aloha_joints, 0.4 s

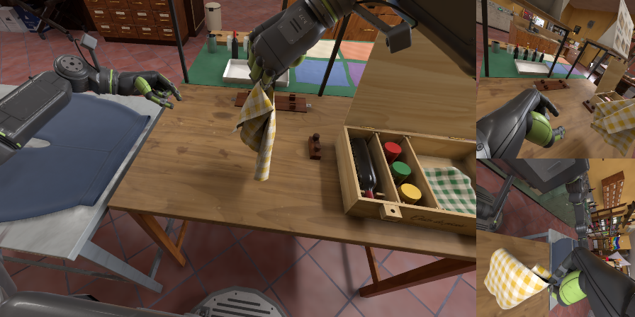R joints 100 25 -72 85 122 -79 -82, 466 17 317, 40 31 -87, -72 69 -9, 0, tips 13 30 123, 18 43 123, 6 45 62, -10 43 56, -22 42 51. L joints 65 59 -57 75 131 -60 6, 552 255 200, -23 -83 -51, -97 25 3, 11, tips 15 -28 124, 15 -65 125, 6 -44 74, -10 -40 66, -21 -39 59. Torso joints 369. Base. Head 8 50. Camera 100 13 533, 63 9 -77, 14 -99 0
[1.136, 1.036, -1.001, 1.304, 2.281, -1.055, 0.111, 0.12, 0.015, -0.028, 0.124, 0.015, -0.065, 0.125, 0.006, -0.044, 0.074, -0.010, -0.040, 0.066, -0.021, -0.039, 0.059, 1.748, 0.435, -1.248, 1.476, 2.132, -1.375, -1.436, 0.00, 0.013, 0.030, 0.123, 0.018, 0.043, 0.123, 0.006, 0.045, 0.062, -0.010, 0.043, 0.056, -0.022, 0.042, 0.051, 0.369, 0.000, 0.000, 0.000, 0.141, 0.873]

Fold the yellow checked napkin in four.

[1.110, 1.037, -0.974, 1.311, 2.323, -1.050, 0.084, 0.12, 0.015, -0.028, 0.124, 0.015, -0.065, 0.125, 0.006, -0.044, 0.073, -0.010, -0.041, 0.066, -0.021, -0.040, 0.059, 1.735, 0.455, -1.192, 1.484, 2.172, -1.420, -1.583, 0.00, 0.017, 0.048, 0.118, 0.022, 0.028, 0.115, 0.006, 0.045, 0.062, -0.010, 0.043, 0.056, -0.021, 0.041, 0.051, 0.369, 0.000, 0.000, 0.000, 0.142, 0.873]
